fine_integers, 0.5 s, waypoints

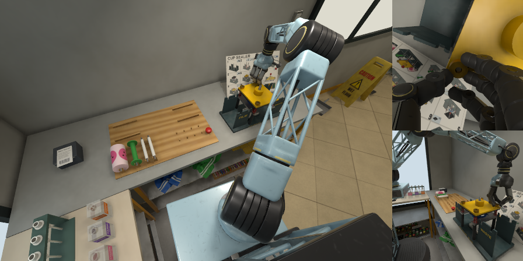R 748 -511 222, -1 1 -100, -42 91 1, 15, tips 0 -19 174, 30 13 178, 0 19 177, -30 -5 171. Base. Head -19 53. Camera 11 178 889, 57 -20 -80, -33 -94 0
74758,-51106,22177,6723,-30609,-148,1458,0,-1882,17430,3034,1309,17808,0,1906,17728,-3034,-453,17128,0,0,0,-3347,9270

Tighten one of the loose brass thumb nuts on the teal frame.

74585,-52083,22238,-5621,-30850,-26,56,0,672,16140,3034,-504,17064,0,426,17189,-3034,-488,17107,-5,0,-1,-3349,9270
